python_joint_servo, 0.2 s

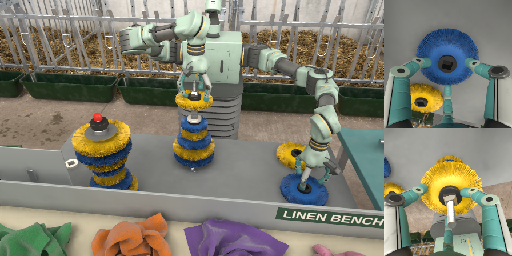R joints 115 15 -82 83 -117 135 -24, 474 -37 314, 1 1 -100, -69 -73 -1, 81, tips 0 -53 147, 31 18 147, -48 29 146. L joints 94 39 -99 56 -116 105 -49, 621 378 69, 0 0 -100, 85 -53 0, 74, tips 0 45 146, 39 -22 147, -39 -23 147. Torso joints 198. Base. Camera 1411 49 807, -82 -9 -57, -11 99 0
right.servo_j([2.012, 0.263, -1.424, 1.451, -2.048, 2.353, -0.411])
right.gripper.move(0.081)
right.move_thumb(0.000, -0.053, 0.147)
right.move_index(0.031, 0.018, 0.147)
right.move_middle(-0.048, 0.029, 0.146)
left.servo_j([1.647, 0.687, -1.730, 0.974, -2.032, 1.824, -0.858])
left.gripper.move(0.074)
left.move_thumb(0.000, 0.045, 0.146)
left.move_index(0.039, -0.022, 0.147)
left.move_middle(-0.039, -0.023, 0.147)
torso.move(0.198)
base.move(0.000, 0.000, 0.000)

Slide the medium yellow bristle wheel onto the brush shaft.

right.servo_j([1.972, 0.299, -1.361, 1.458, -2.020, 2.325, -0.392])
right.gripper.move(0.077)
right.move_thumb(0.000, -0.052, 0.147)
right.move_index(0.026, 0.015, 0.146)
right.move_middle(-0.048, 0.030, 0.146)
left.move_index(0.039, -0.022, 0.146)
left.move_middle(-0.039, -0.023, 0.146)
